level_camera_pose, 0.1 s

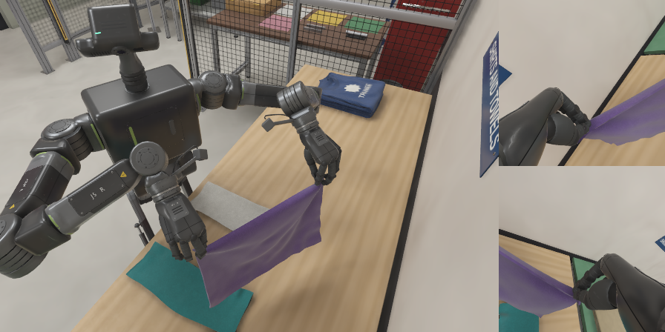R -111 599 326, 12 98 -17, 55 -21 -81, 0, tips 15 42 125, 21 47 125, 8 51 125, -12 47 121, -27 49 109. L 181 598 525, 12 98 -17, -55 21 81, 0, tips 14 -43 123, 21 -48 125, 4 -55 128, -12 -47 121, -27 -49 110. Base. Camera 1761, 0 72 69, 100 0 0
R472650331512598483555479419000t500500500i500500500m500500500r500500500l500500500 L545650381512598483445521581000t500500500i500500500m500500500r500500500l500500500 B500500500

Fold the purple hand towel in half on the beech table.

R472649332512598482555479419000t506545472i497477487m497487493l500501500 L545649382512598483445521581000t507460475i497523487m501520490 B468526530
